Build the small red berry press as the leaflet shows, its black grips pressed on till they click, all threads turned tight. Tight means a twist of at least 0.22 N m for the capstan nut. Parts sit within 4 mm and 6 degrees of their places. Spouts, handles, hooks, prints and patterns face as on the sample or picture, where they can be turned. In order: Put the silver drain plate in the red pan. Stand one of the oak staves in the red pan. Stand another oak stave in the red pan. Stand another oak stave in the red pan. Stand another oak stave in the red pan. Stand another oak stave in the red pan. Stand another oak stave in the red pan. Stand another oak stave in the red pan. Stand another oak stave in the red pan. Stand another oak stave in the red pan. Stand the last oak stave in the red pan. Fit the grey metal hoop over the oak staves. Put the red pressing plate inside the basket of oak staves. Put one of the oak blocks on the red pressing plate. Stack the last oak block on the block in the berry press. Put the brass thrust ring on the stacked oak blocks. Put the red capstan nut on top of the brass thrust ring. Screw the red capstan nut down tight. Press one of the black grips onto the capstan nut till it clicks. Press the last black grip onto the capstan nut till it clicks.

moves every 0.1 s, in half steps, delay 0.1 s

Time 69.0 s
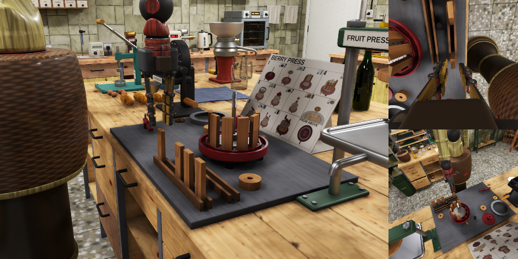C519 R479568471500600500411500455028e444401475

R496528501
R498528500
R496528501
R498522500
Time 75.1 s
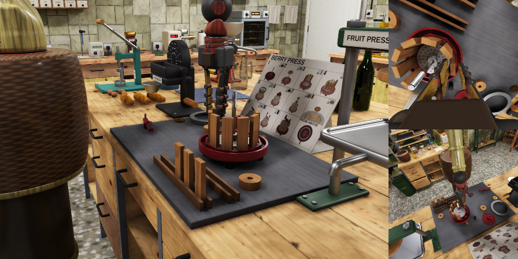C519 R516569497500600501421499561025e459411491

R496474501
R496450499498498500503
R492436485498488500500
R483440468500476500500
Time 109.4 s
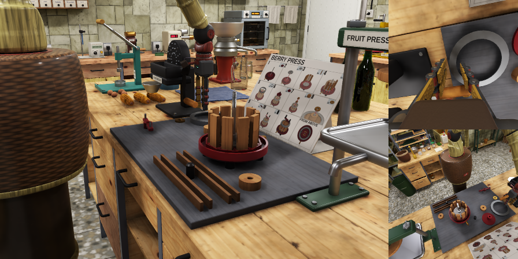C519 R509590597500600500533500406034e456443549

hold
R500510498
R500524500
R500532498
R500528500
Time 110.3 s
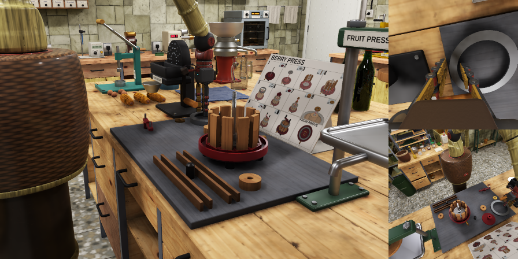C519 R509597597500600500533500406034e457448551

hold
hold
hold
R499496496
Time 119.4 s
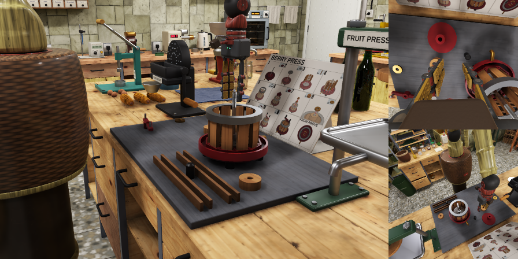C519 R534567536499600499557500418046e465422512

R527556571
R515548542
R507534517
R500516502
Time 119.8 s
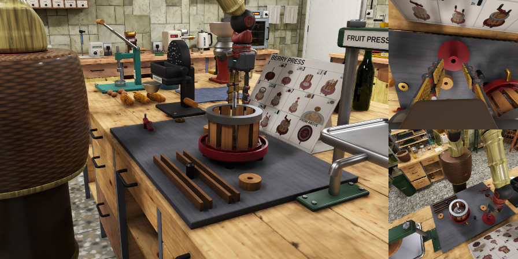C519 R540580552499600499556500417046e471437522

hold
R498496498
hold
hold
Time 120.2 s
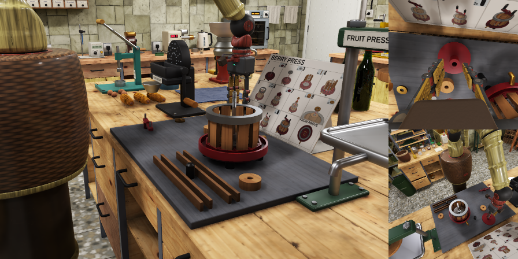C519 R540581552500600500557500418046e471438522

hold
hold
R499496496
hold
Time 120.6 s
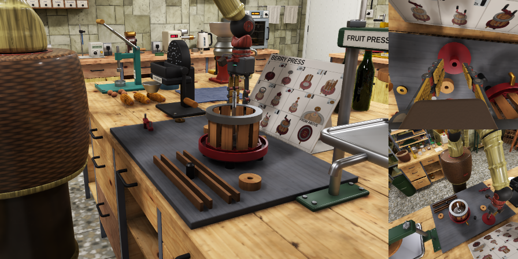C519 R540582552500600500557500418046e471438522

hold
hold
R498506498
R498516498
R498526498
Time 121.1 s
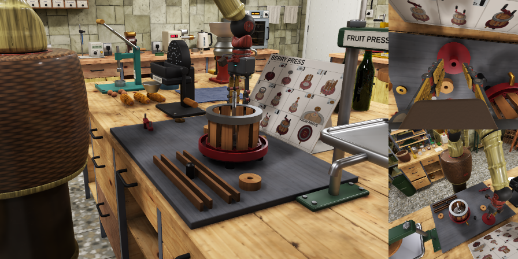C519 R541582551500600500557500418046e472438521

R500528498
R498526498
R498520498
R498510498
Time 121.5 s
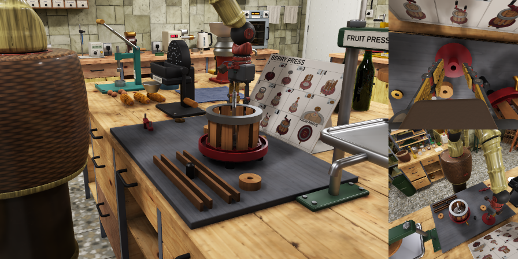C519 R541588551500600500557500418046e473443522

hold
hold
R498496500500500500460
R498496500500500500460
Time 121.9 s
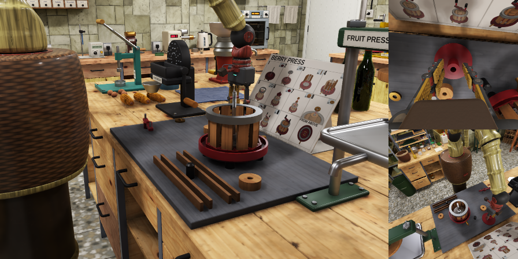C519 R541590551500600500557500418046e474444522

R498496500500500500460
hold
R498496498500500500460
R498496498500500498462
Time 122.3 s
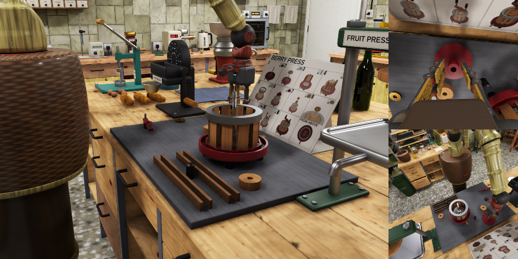C519 R541590551500600500557500418038e474444522

hold
hold
hold
hold
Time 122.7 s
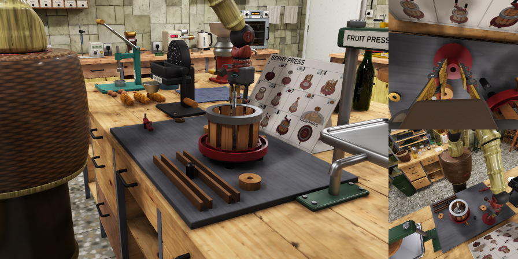C519 R541590551500600500557500417028e473444522

hold
hold
R496480501
R498460500
R500422500
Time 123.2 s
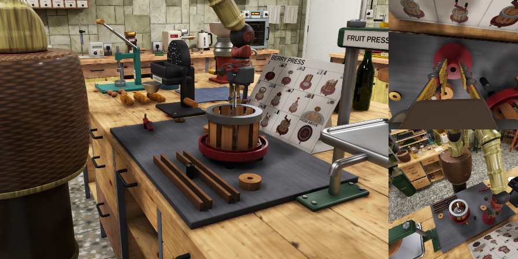C519 R540589551500600500557500417028e473443522

R498388498
R497368494
R496364488
R495374466500500502500
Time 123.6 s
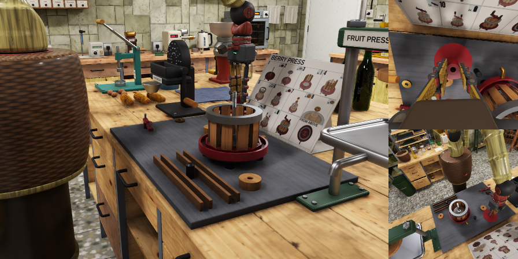C519 R540568550501600500557499418028e468430520

R491384445
R485408415
R482426396
R478446380
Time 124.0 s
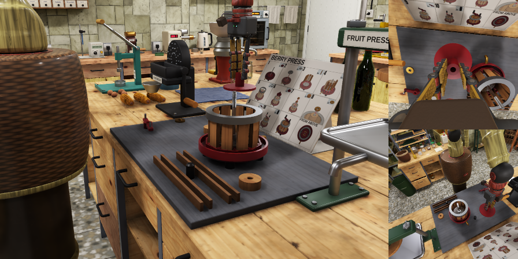C519 R538548538500600500557500418028e461414512

R477454378
R477460378
R478460380
R478460380
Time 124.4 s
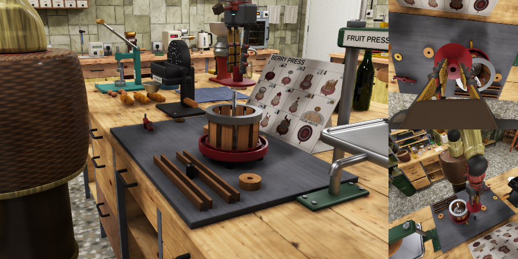C519 R534540514500600501557500418028e455404499

R476462384
R478474398
R484490420
R490510451
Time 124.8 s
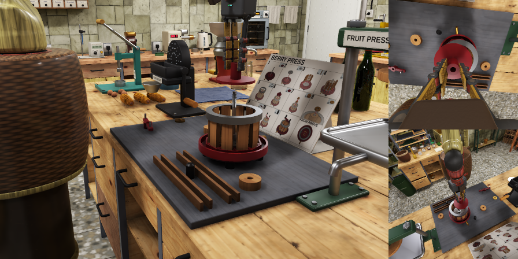C519 R530535492500600501557501418028e449398487

R495520479
R495516495
hold
R496492501
